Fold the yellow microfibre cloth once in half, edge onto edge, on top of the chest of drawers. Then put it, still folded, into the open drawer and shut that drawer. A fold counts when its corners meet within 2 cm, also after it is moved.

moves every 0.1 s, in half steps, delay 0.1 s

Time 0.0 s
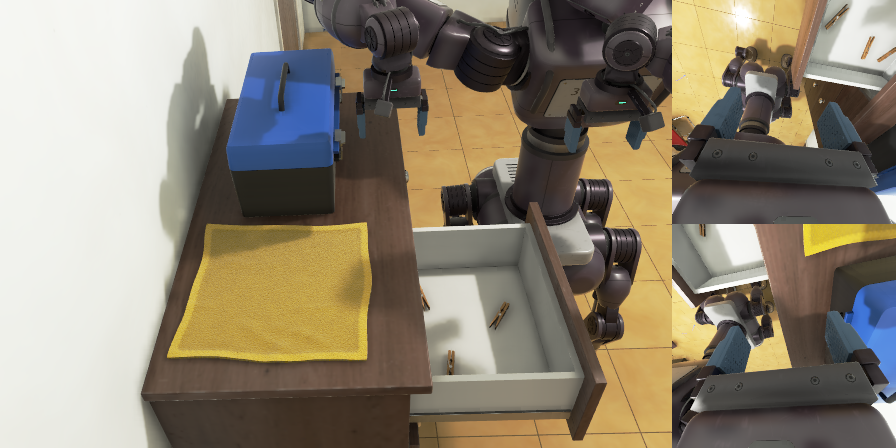C542 R517647476499600500400499501094e487605557 L605650461500600500400500500094e688617433

hold
R499494502e504486506 L499492502
R500478504497500501500e508462512 L500476504497500501500e499492513
R500458509496500500500e506438516 L501456507496500500500e500480524
R500444509e501430512 L500444509e503466534
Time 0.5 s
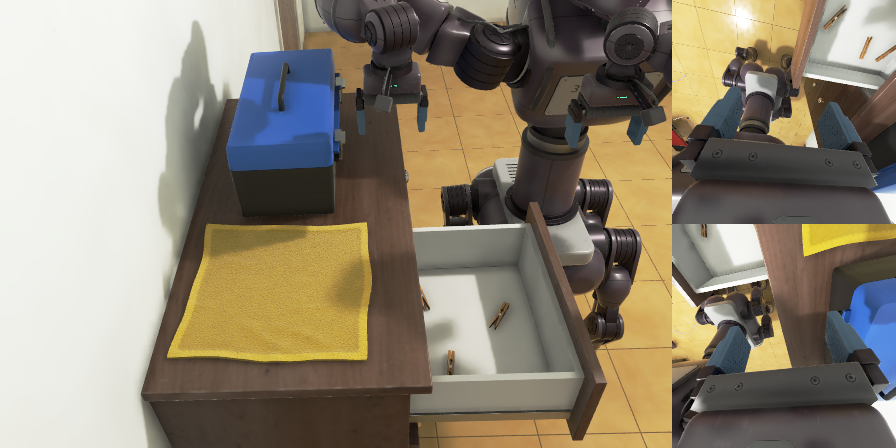C542 R518642477499600498400499501094e489598559 L606645461500600498400500500094e687615435

R500444504e497434503 L499442506498500499500e506460536
R501456498500500500500e493446497 L499456497e508464532
R500462496e489454495 L501464494e508466532
R501458498e489454495 L501460498e510462533
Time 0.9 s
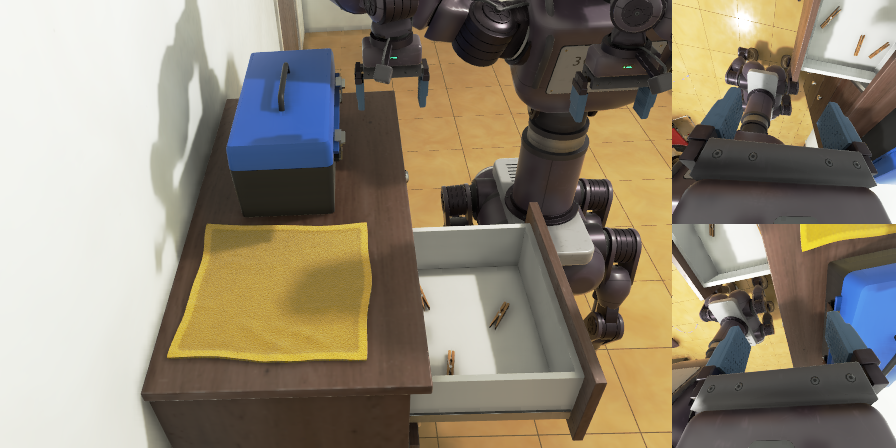C542 R518631477499600498400499501094e487586560 L605635462500600498400500500094e689606442

R500458500e488454493 L499458502502500501500e510462533
R499462497503500499500e488456488 L499464497e508464532
R499470493e489458486 L501472494e509468530
R501480494502500501500e489462484 L501482494502500501500e508476527
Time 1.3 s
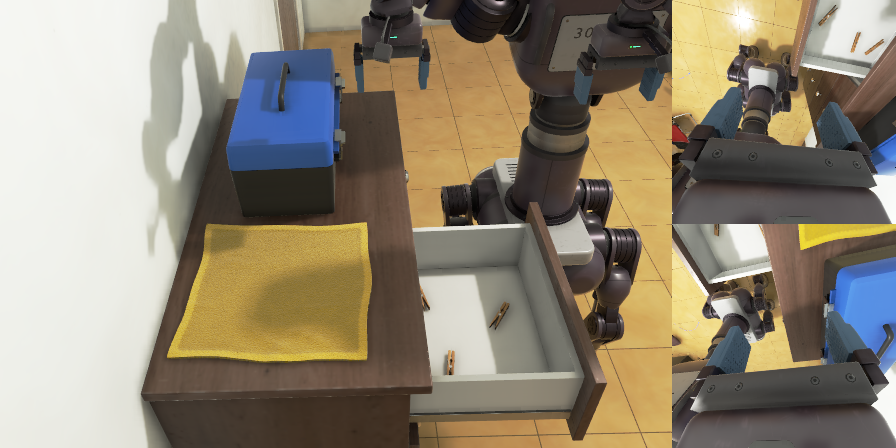C542 R517623477499600499400499501094e485577558 L605626461500600498400500500094e690598449

R500494496502500501500e495476487 L500496496504500500500e505494513
Re500492491 Le501504503
hold
hold
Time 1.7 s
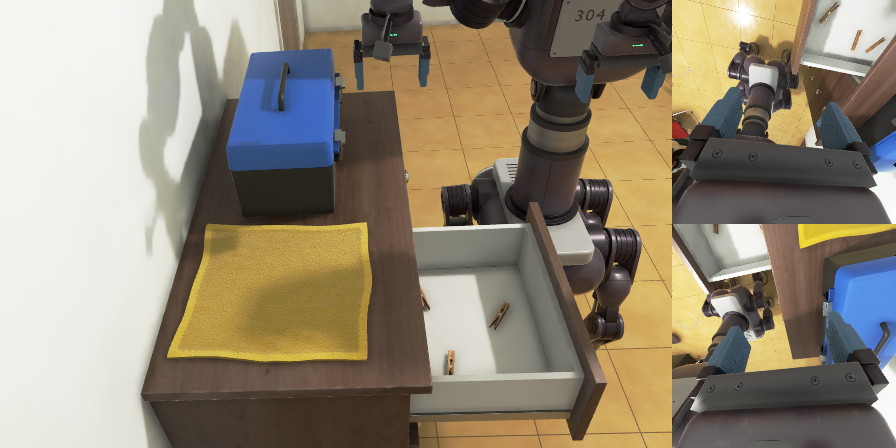C542 R517623476499600501400499501094e484574556 L605627460500600501400500500094e691598451

R502494505
hold
R500502496501502498500
R497506488502504496500
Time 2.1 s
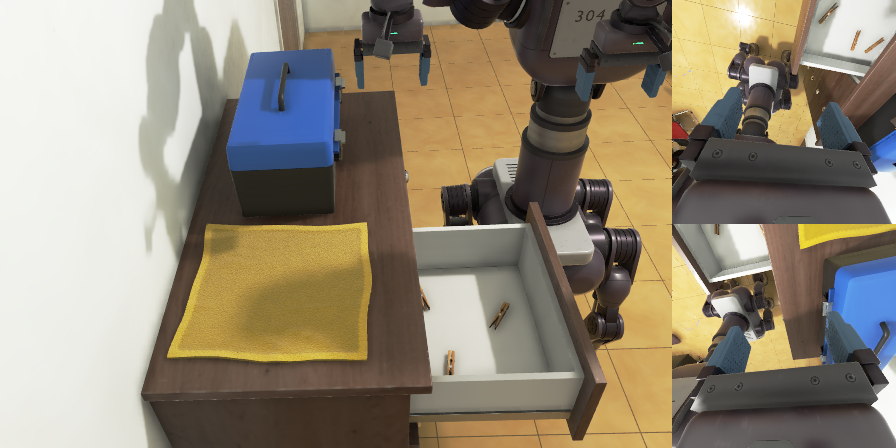C542 R517623476499600500400499501094e484574556 L605626461500600501400500500094e691598451

R495508482501510494500
R492512474500514489500
R489520465503520484500e489524471
R488528453504524482500e485532460
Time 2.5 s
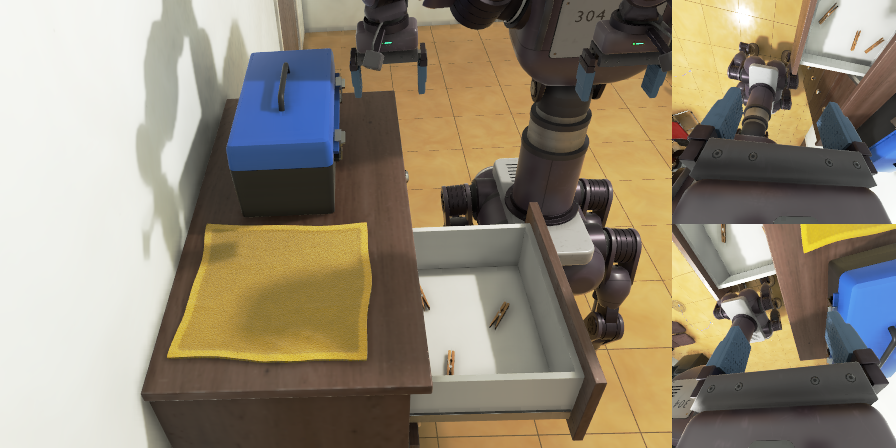C542 R516625471507600501401507511094e482577551 L605626461500600500400500500094e691598451

R486534443506528481500e484534452
R483540438509532480500
R484550432511536479500
R485560426512540481500
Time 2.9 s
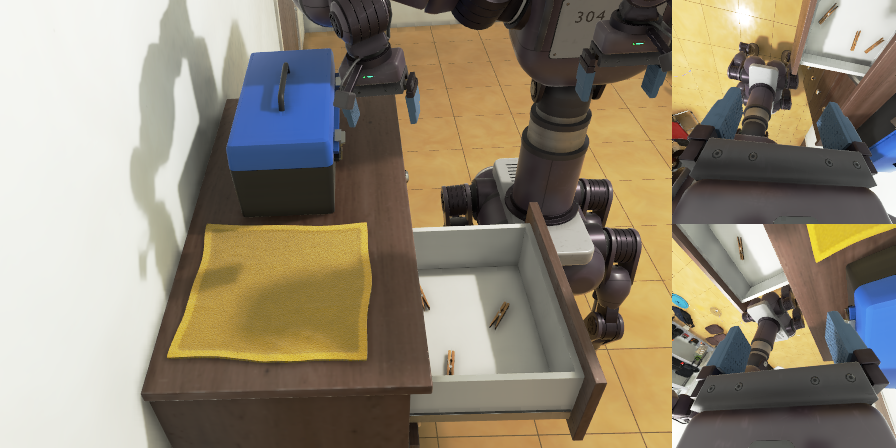C542 R513634458523597504408520534094e479584539 L605626461500600500400500500094e691598451

R484568421516542483500e497540422
R487574420517544486500e504534417
R489576416519546491500e511532411
R489582416521546496500e519532408
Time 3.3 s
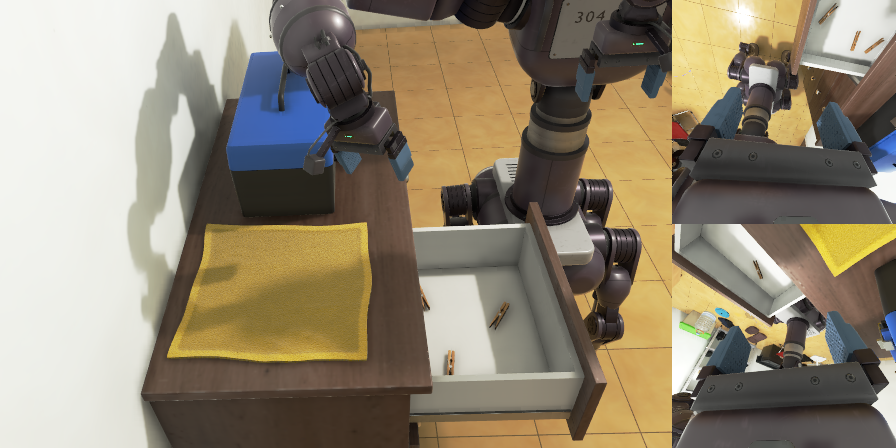C542 R510649441535594507426522564094e480592522 L605626461500600500400500500094e691598451

R488582418522544501500e525528404
R487578420520544504500e531522409
R488574423518544510500e537520411
R485564424515542515500e543516412
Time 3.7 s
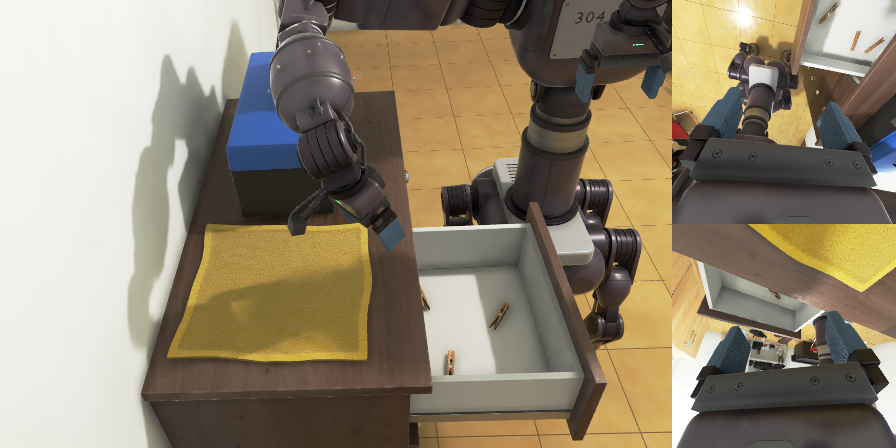C542 R507666424535593510451510586094e486598502 L605626461500600500400500500094e691598451

R481552428513540519500e549506419
R480540430508538521500e551502424
R478530431505536524500e552500431
R479516434502532525500e553496438
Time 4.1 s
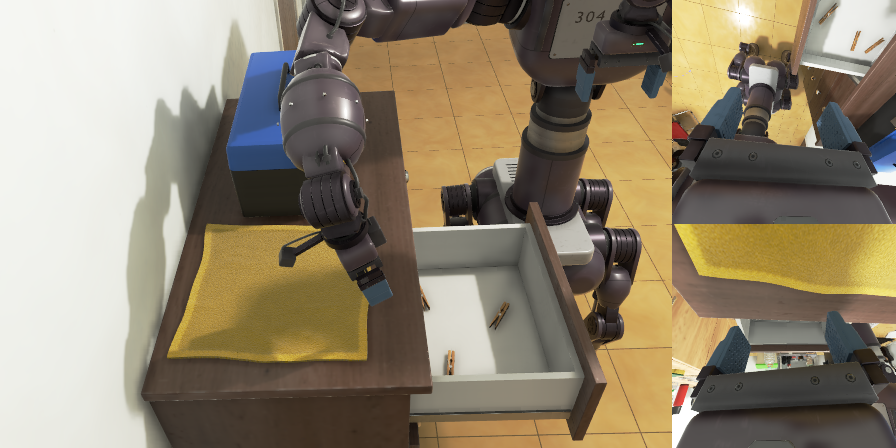C542 R503676410525596509476497597094e497599486 L605626461500600500400500500094e691598451

R479502438498528525500e550492446
R480492441496526524500e548492451
R482486446495522522500e544492458
R486482452494518519500e541490466
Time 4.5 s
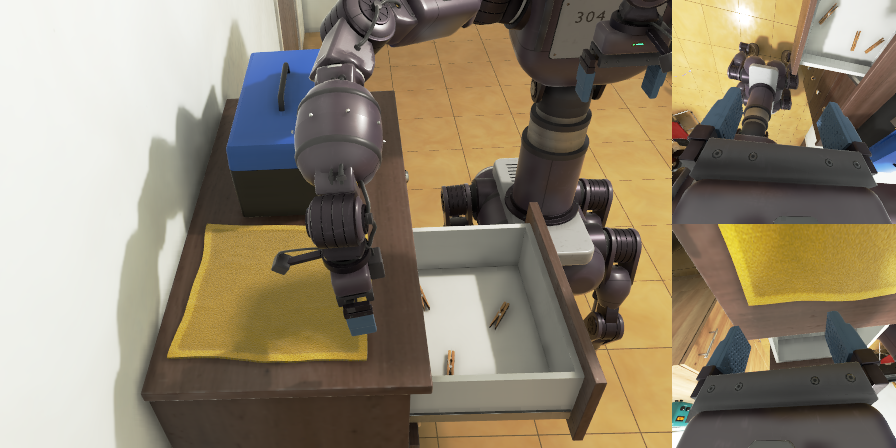C542 R499675398510599505496496600094e507598475 L605626461500600500400500500094e691598451

R489480460493514516500e534492473
R491484470494510513500e524496480
R494488480497506507500e516498488
R496494489498504504500
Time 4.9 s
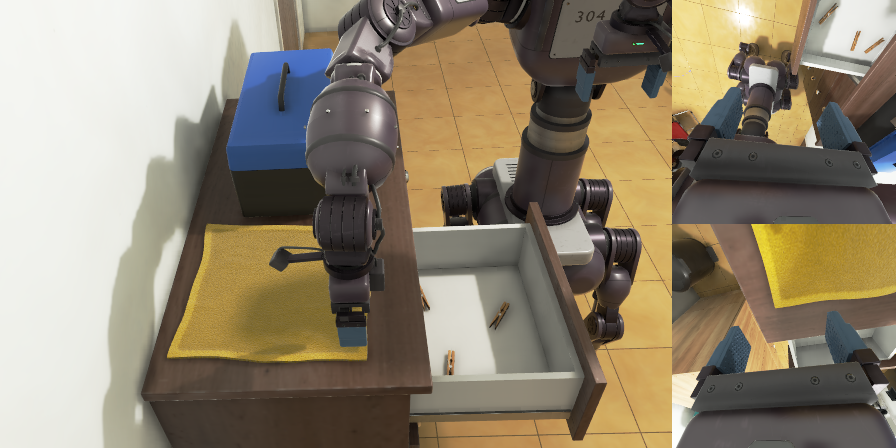C542 R497672391501600501504499600094e513597471 L605626461500600500400500500094e691598451

R500496496
hold
R500500500
hold
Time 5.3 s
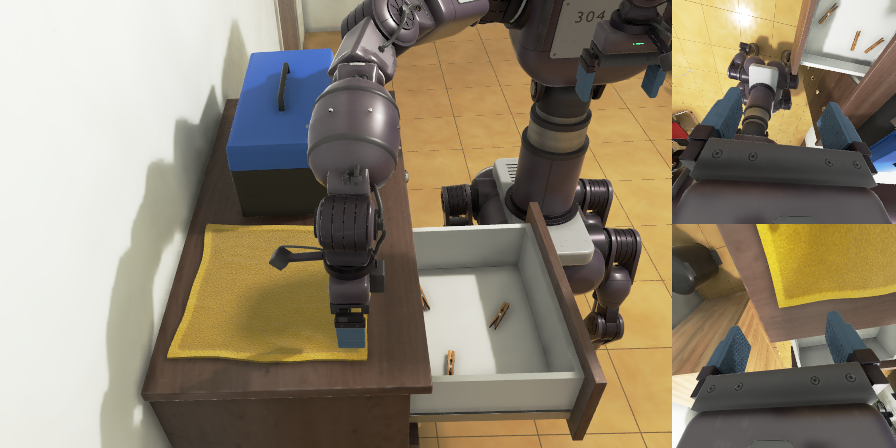C542 R497672390500600500505500600094e513597471 L605626461500600500400500500094e691598451

R500508500500500500460
R501526503500500500460
R503550503500500500460e494532499
R503566503
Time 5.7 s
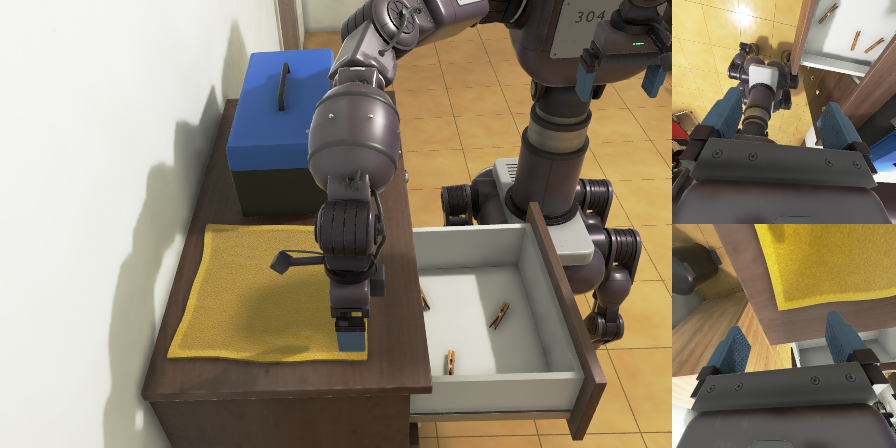C542 R497677391500600500505500600094e513600470 L605626461500600500400500500094e691598451

R501572503
R502564501500498500460
R502554501500498500469
R500542500
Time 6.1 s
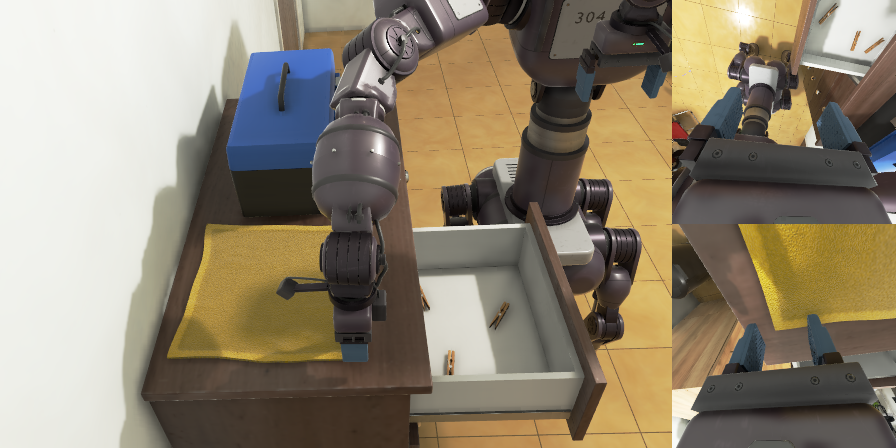C542 R498690391500600500504500600040e514609469 L605626461500600500400500500094e691598451

R499530502500500500489
R501514507
R502502510498500499490
R501502513
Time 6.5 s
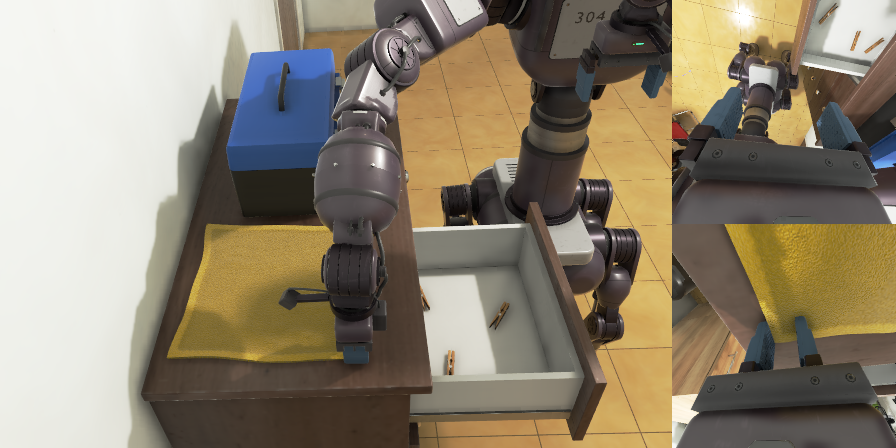C542 R498694392500600500504500600019e513611469 L605626461500600500400500500094e691598451

R499502513500502500491
R501502513
R500502511
hold
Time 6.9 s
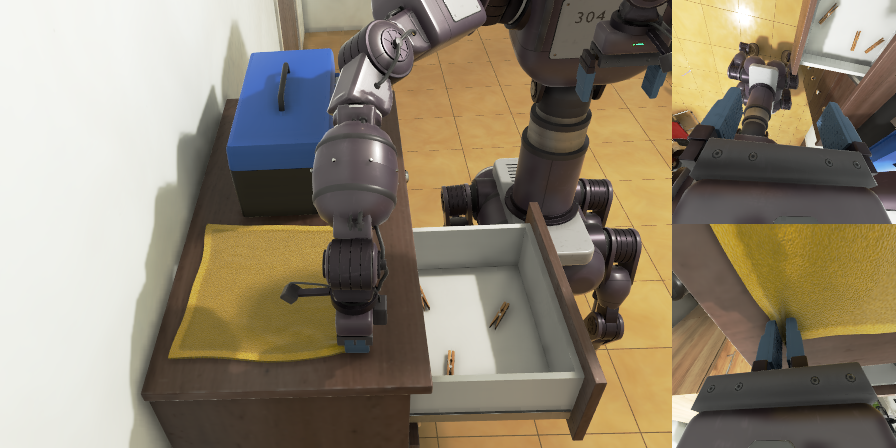C542 R498694395500600500505500600010e511608471 L605626461500600500400500500094e691598451

hold
R499502502500500500495
R499502502500500500495
hold
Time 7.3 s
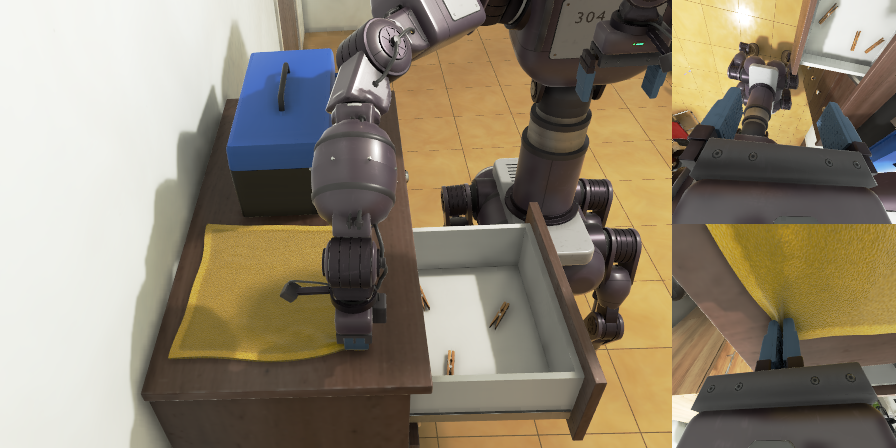C542 R498694395500600500505500600004e510608471 L605626461500600500400500500094e691598451

hold
hold
R500502500500500500490
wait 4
R492480508
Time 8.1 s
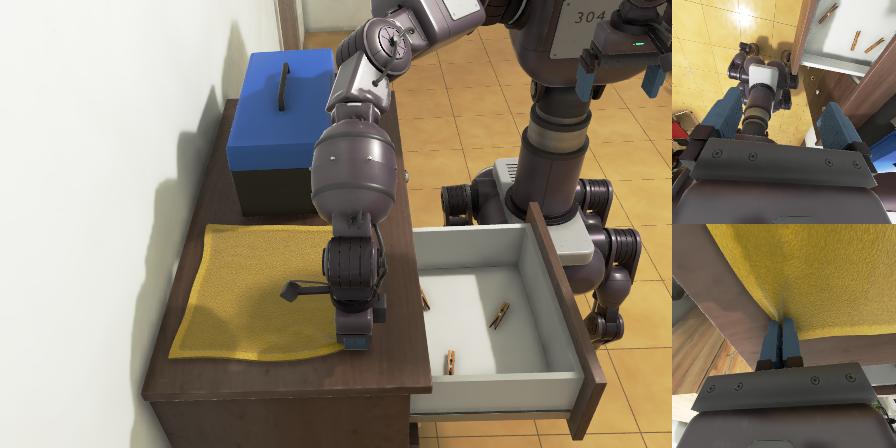C542 R498694395500600500505500600004e510608471 L605626461500600500400500500094e691598451

R486454518
R481430533500500500500
R481424548
R483430564
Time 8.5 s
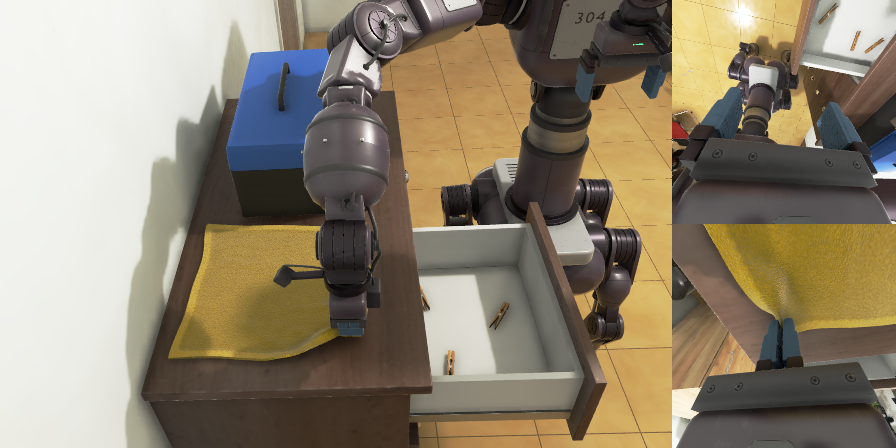C542 R495686399500600500504500600004e506601476 L605626461500600500400500500094e691598451

R487440575503500499500
R491450586507500499500
R495458592509500500500e451468581
R500472598513500499500e450488583
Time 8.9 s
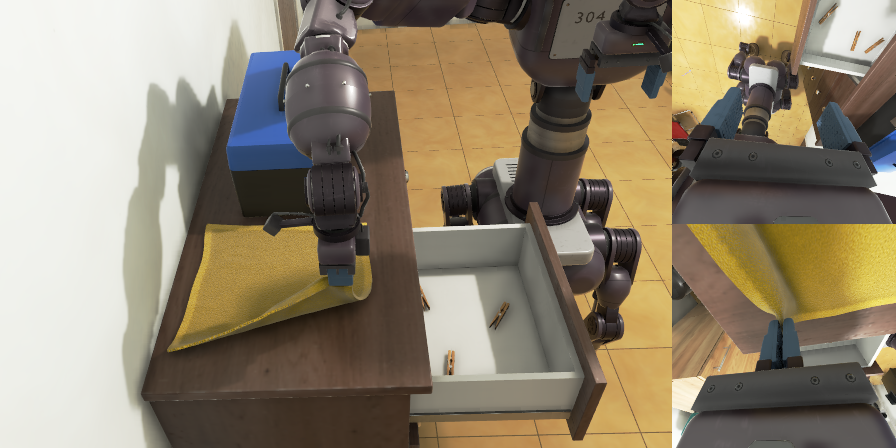C542 R492672416500600502504498600004e493586495 L605626461500600500400500500094e691598451

R503482602516500498500e459492578
R508494602518500499500
R512504601520500500500
R516520599520500500500
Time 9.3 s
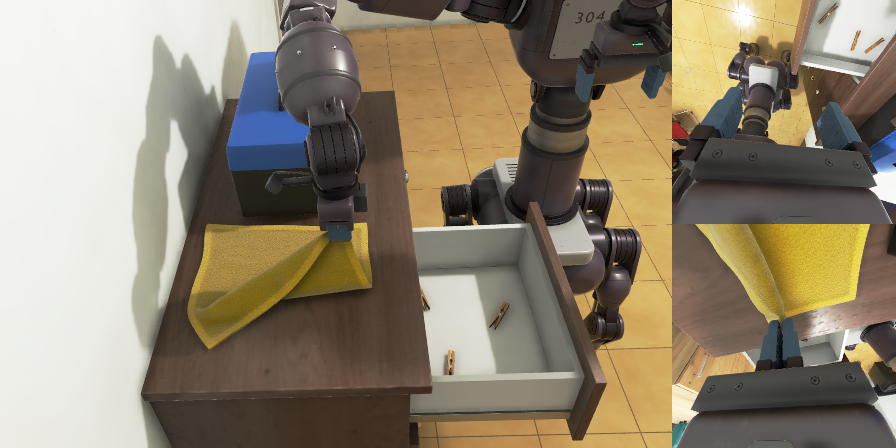C542 R494668437500599512504488599004e486585511 L605626461500600500400500500094e691598451

R518536593519500497500 L500500500
R523554578516500498500
R526564560512500499500
R524562539507500499500
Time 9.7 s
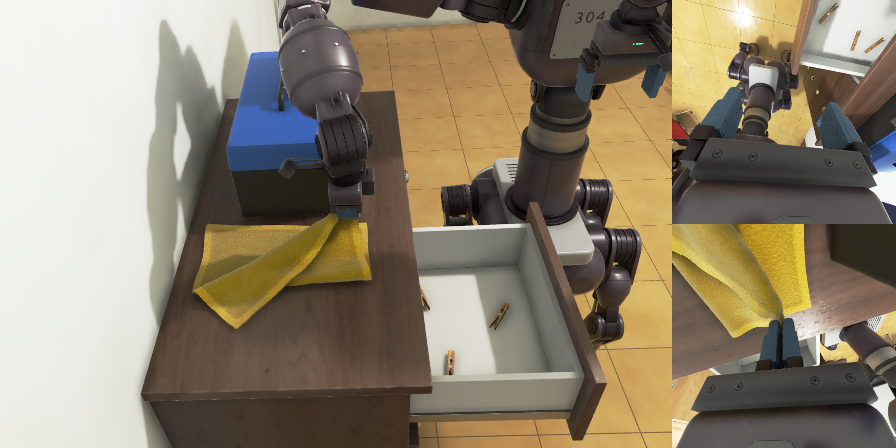C542 R497675453501598522504478597004e483587516 L605626461500600500400500500094e691598451

R518550523504502500500
R509528510
hold
hold
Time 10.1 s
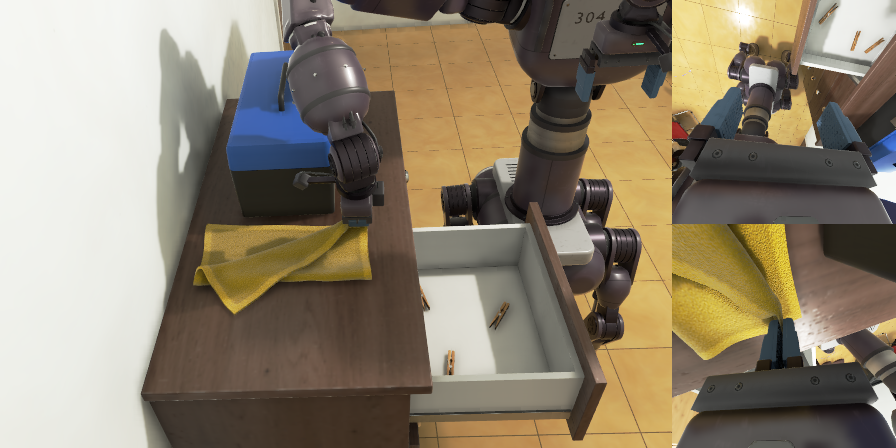C542 R501685459501597525505475597004e483589514 L605626461500600500400500500094e691598451

hold
hold
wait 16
R503510503
R504520506
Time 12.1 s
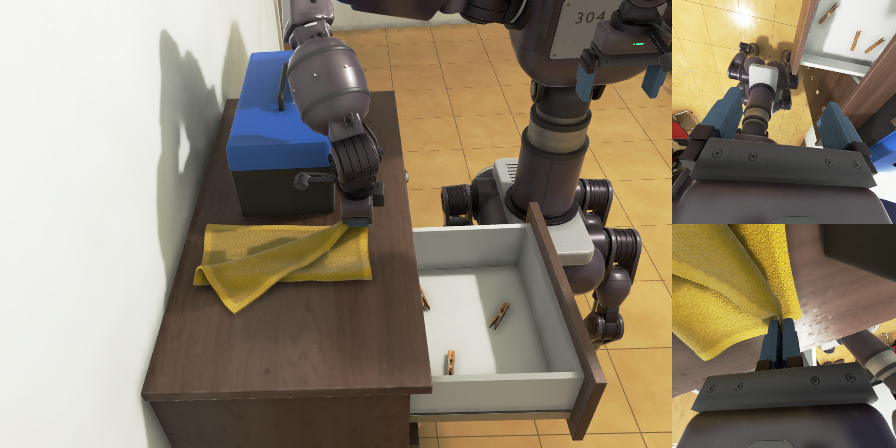C542 R501686459501597525505475597004e483589514 L605626461500600500400500500094e691598451

R503524508
R501520507500500500523
hold
R502504501
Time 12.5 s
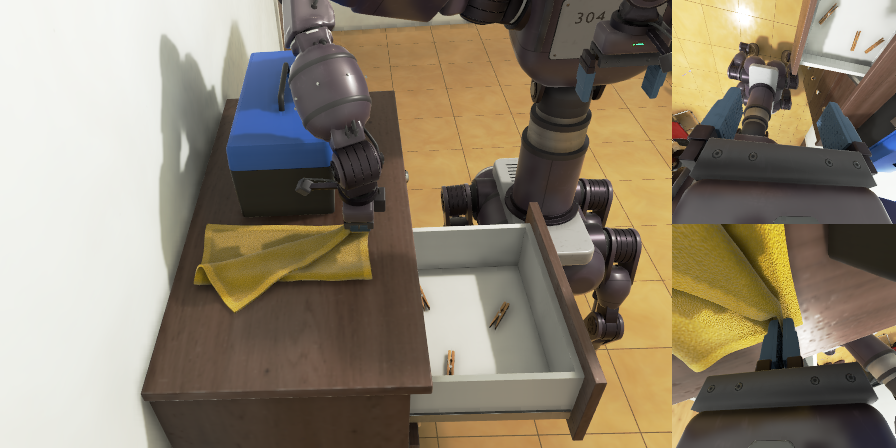C542 R501690461501597525505475597004e483590513 L605626461500600500400500500094e691598451

hold
R500500500
hold
R500496500
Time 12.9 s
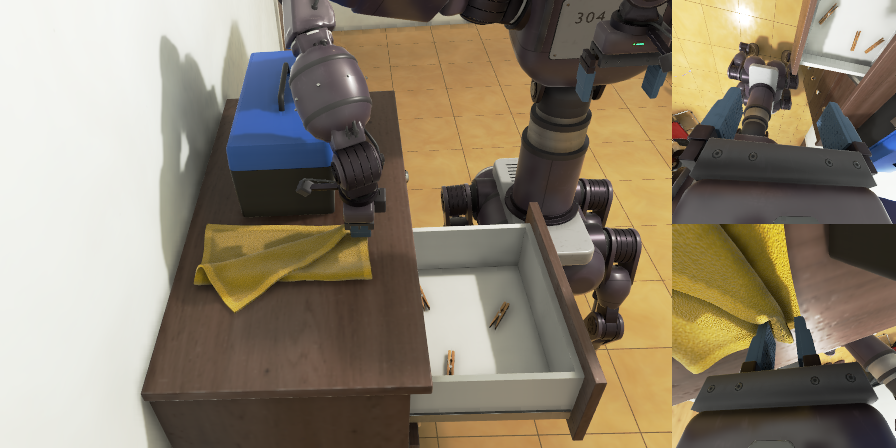C542 R502690461501597525505475597027e483590513 L605626461500600500400500500094e691598451

R501476494
R497452486
R489434475500496500500
R475432467499492502503
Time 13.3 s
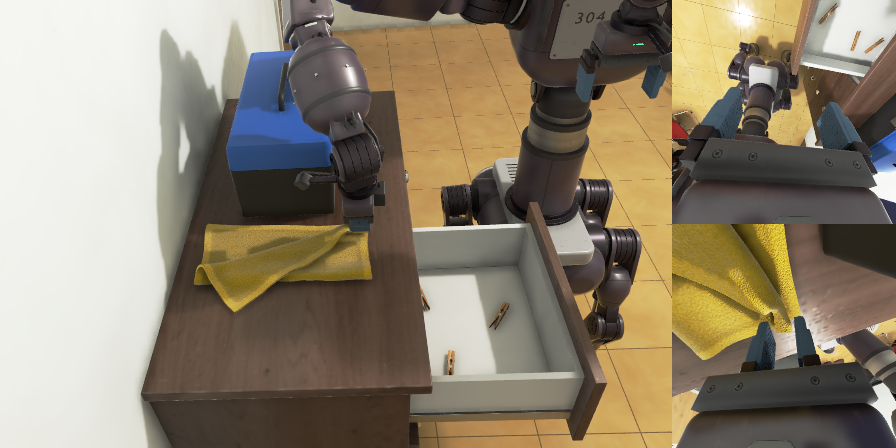C542 R501681458501597525504475597027e483588516 L605626461500600500400500500094e691598451

R452450455494482504500
R433470444490472507500
R419486440490466509500
R414490438490464509500
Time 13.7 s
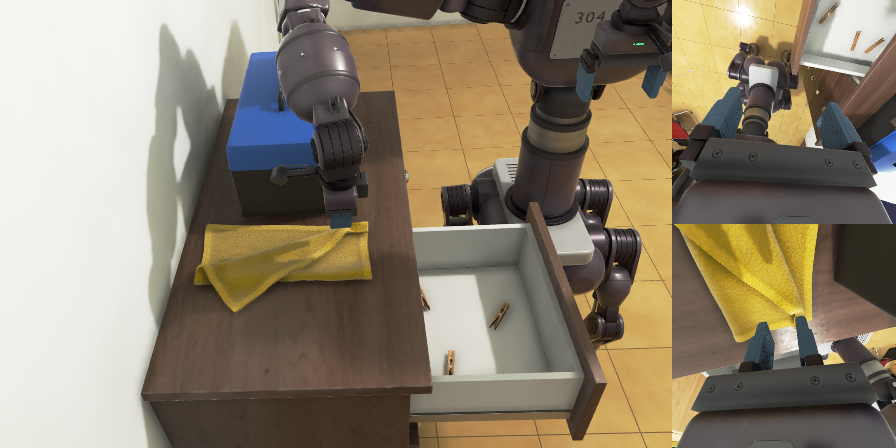C542 R488674447493598519487480597030e483588514 L605626461500600500400500500094e691598451

R412492437487464510500
R414490436487464510503e510504472
R414490436487464510500e510506467
R413490434487464510500e514510469
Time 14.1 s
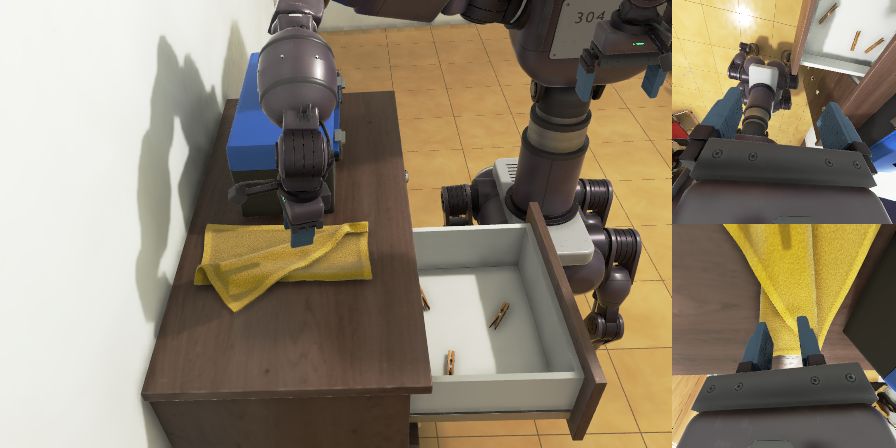C542 R470671434484598508464486592033e485589508 L605626461500600500400500500094e691598451

R414494436487466510500
R422492439488468508500
R436494452490474507500
R454494467493480506500
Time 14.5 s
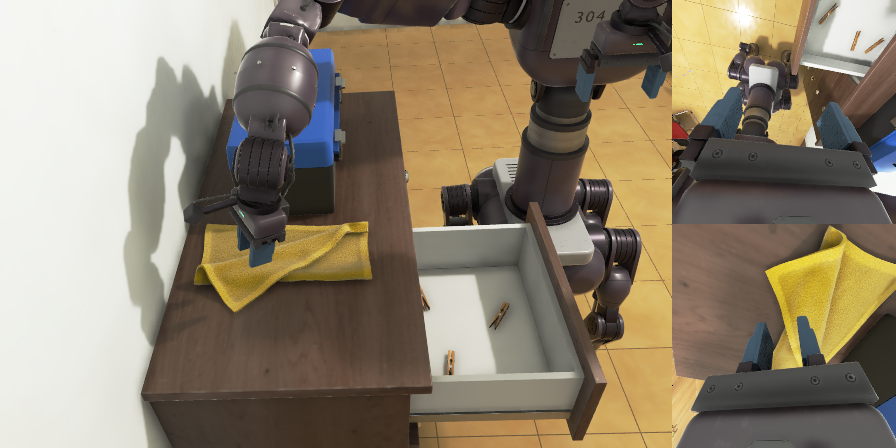C542 R455670423479598497446490584033e487592503 L605626461500600500400500500094e691598451

R478498481
R492500494497496501500
hold
hold
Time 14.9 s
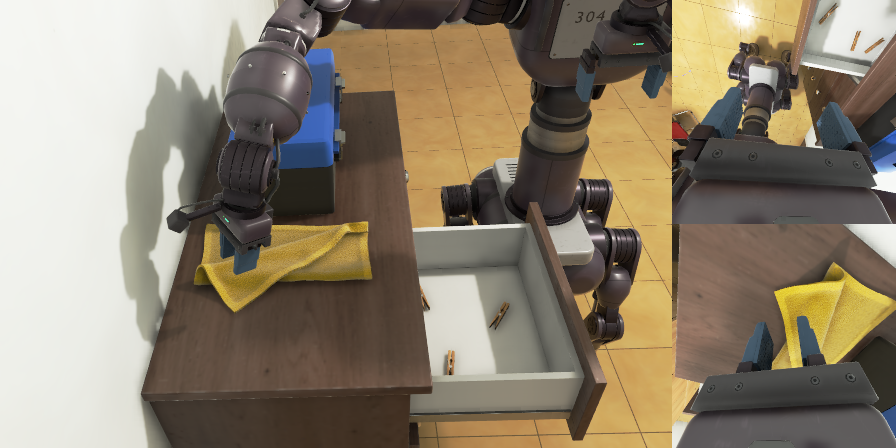C542 R450669420477597493440492580033e488595500 L605626461500600500400500500094e691598451

hold
hold
R491522496500496500500
R481548494500490500500
R474572491500486500500
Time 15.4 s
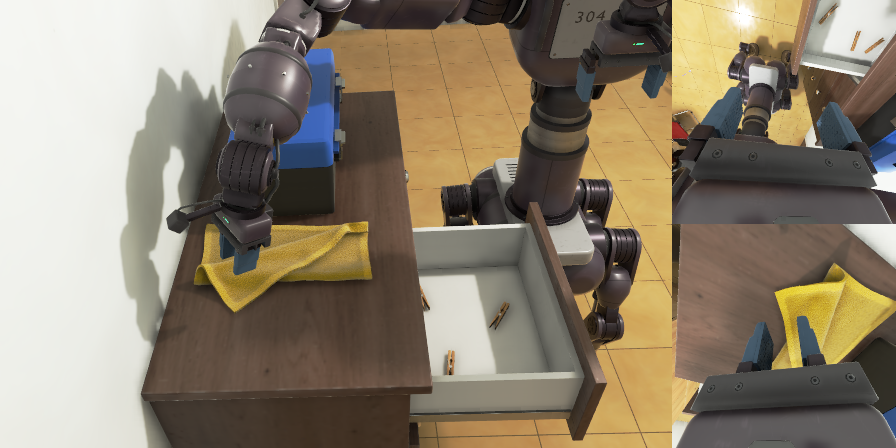C542 R449672420478597493439492579033e489598498 L606626461500600500400500500094e691598451

R474578491499486502500
R484574493
R493562497
R498548499500500500500
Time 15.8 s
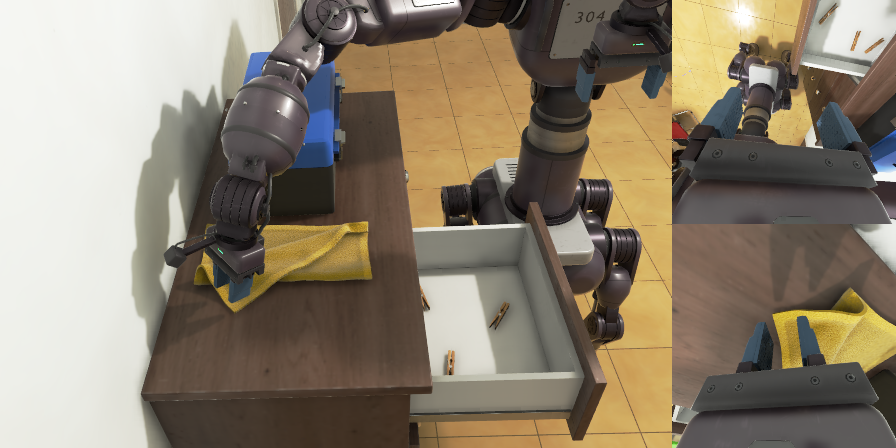C542 R445688418478597491433491574033e490609493 L605626461500600500400500500094e691598451

R499536502500500500493
R498520504
R495506507500500500490
R492506509500500500490e498496499
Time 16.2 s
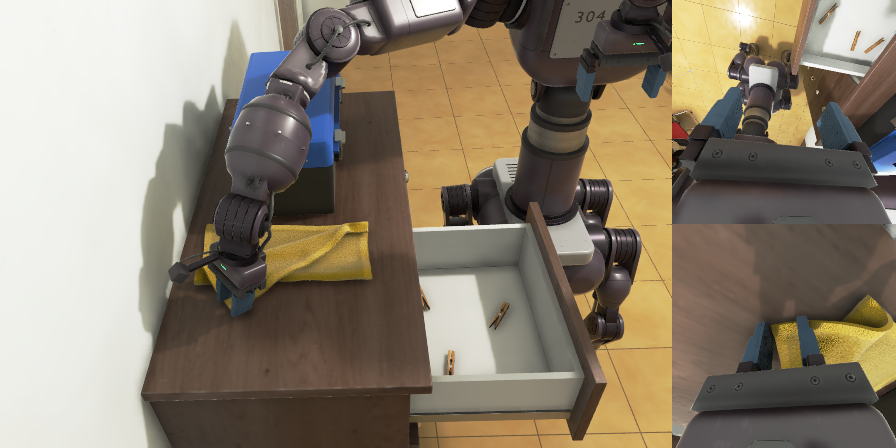C542 R445693419478597491433492574023e491612492 L606626461500600500400500500094e691598451

R489506510500500500490
R492506509500500500493
R492506508
R496506505500500500495
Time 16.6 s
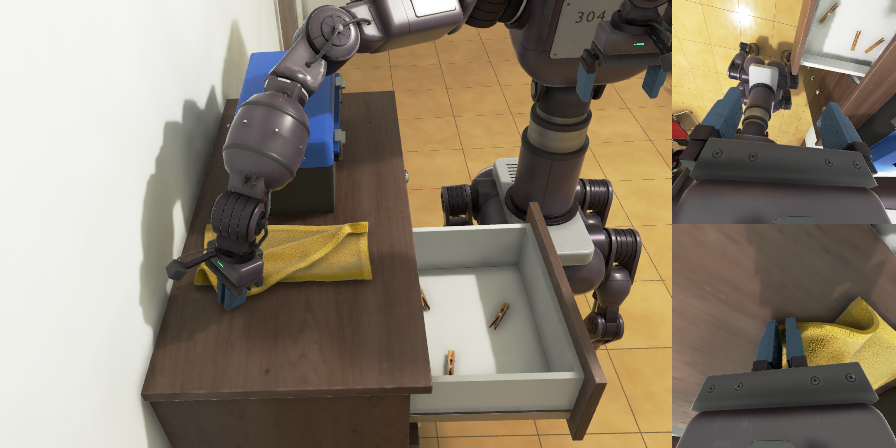C542 R443693420478597491433492574009e490610493 L606626461500600500400500500094e691598451

R496506505502500501495
R500508500
hold
hold
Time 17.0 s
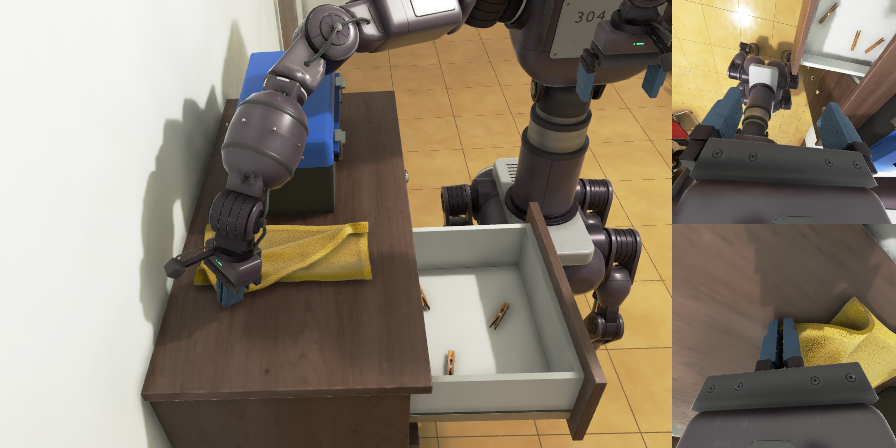C542 R443693421477597491433491574004e490610493 L606626461500600500400500500094e691598451

hold
R504486506500502500500
R506462516502508501500
R503442532504516502500
R501438546505526502500
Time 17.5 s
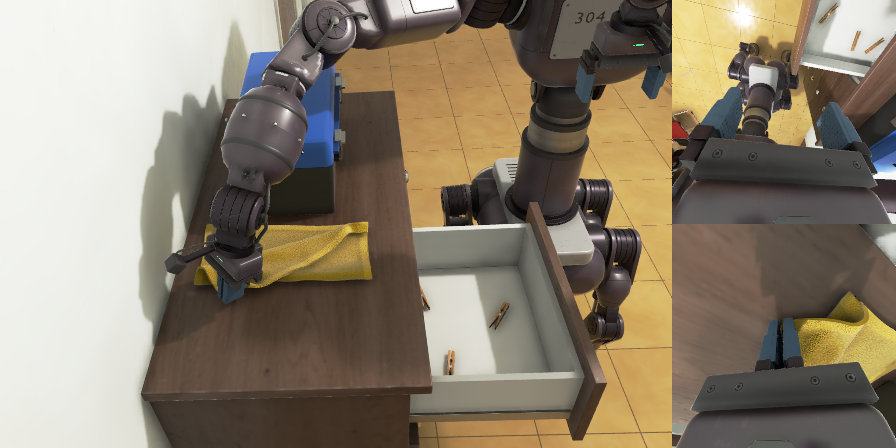C542 R443690422477597492435491575004e489607495 L605626461500600501400500500094e691598451

R496448555507532503500
R490464557507534503500
R485474559507534503500
R482482562509536504500
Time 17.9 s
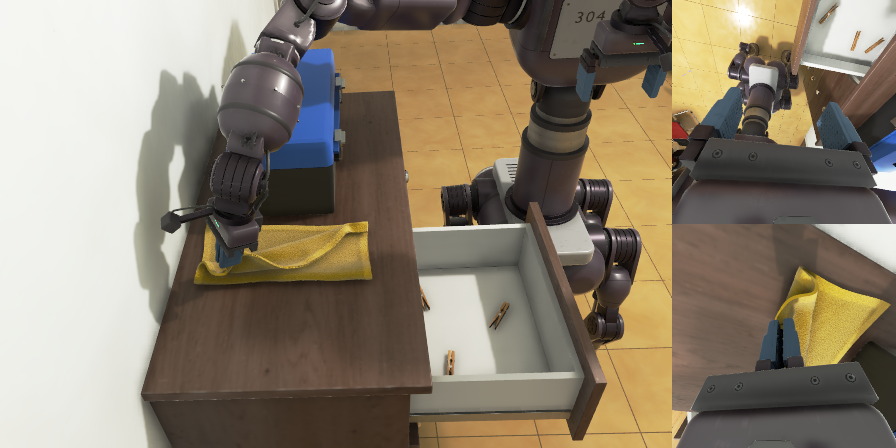C542 R442678434474596503455485588004e485596506 L605626461500600500400500500094e691598451

R482488562509536504500
R480496561508534506500
R476502559507534505500
R475506561507536503500
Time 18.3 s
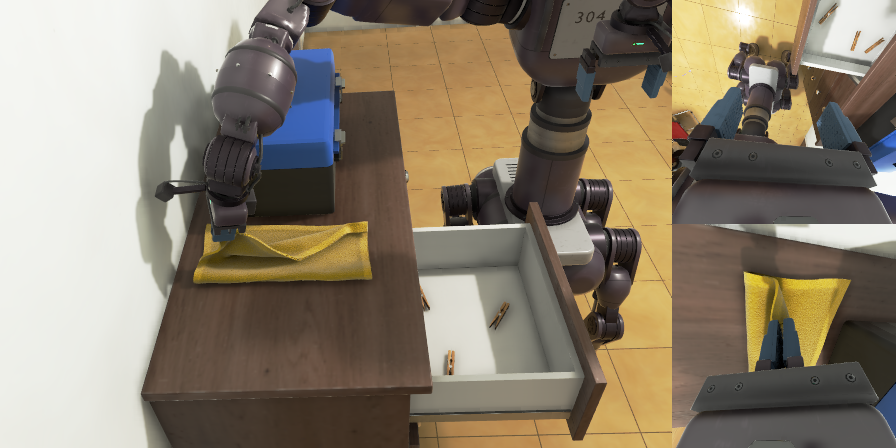C542 R438676447472595515479479595004e483594512 L605626461500600500400500500094e691598451

R471514561507536503500e493500510
R470524559509532504500e498508505
R468538554507524503500e493520506 Le498502499
R467548551504516502500
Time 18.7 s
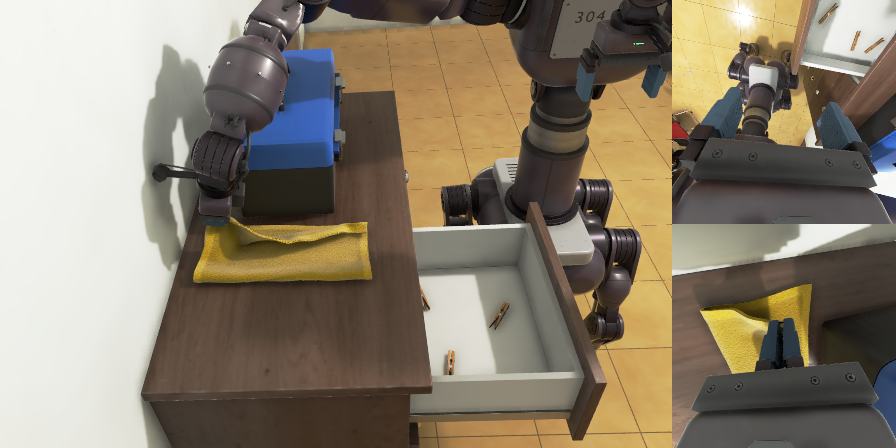C542 R432680460475593526503473596004e482596513 L605626461500600500400500500094e691598451

R471548537
R479542523500502500523
R490526507
hold
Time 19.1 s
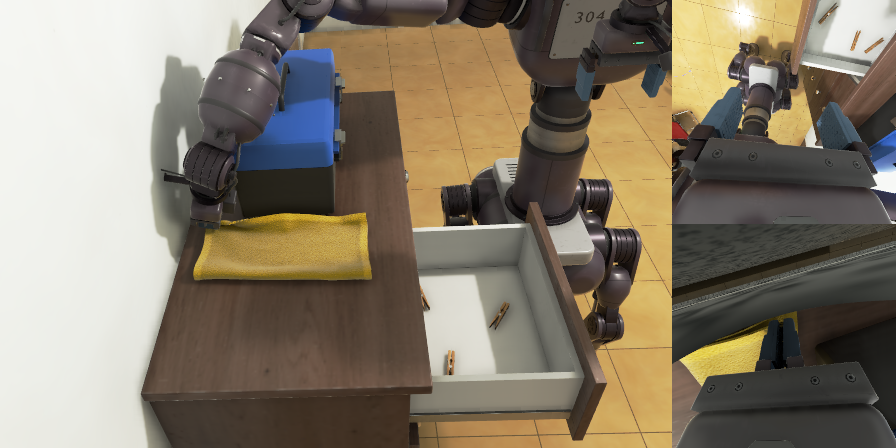C542 R427689467476593528508473596004e481601513 L606626461500600500400500500094e691598451

hold
R499498502
hold
hold
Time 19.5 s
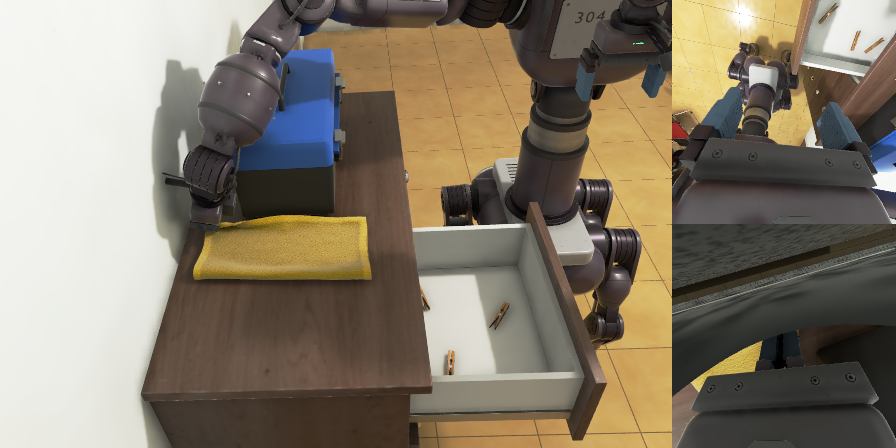C542 R427689467476593528508473596004e481601513 L605626461500600500400500500094e691598451

hold
hold
hold
hold
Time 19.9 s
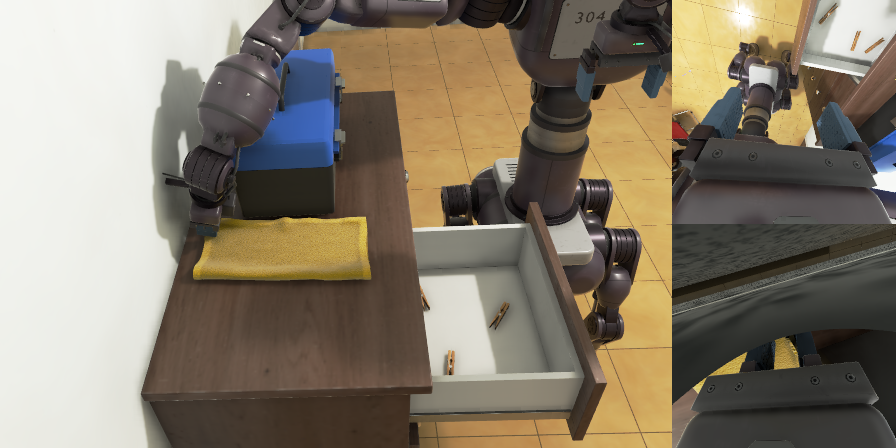C542 R427689467476593528508473596027e481601513 L605626461500600500400500500094e691598451

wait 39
R501496498500498500500
R505476489501492498500
R511454481502482495500
R522440475504476491500
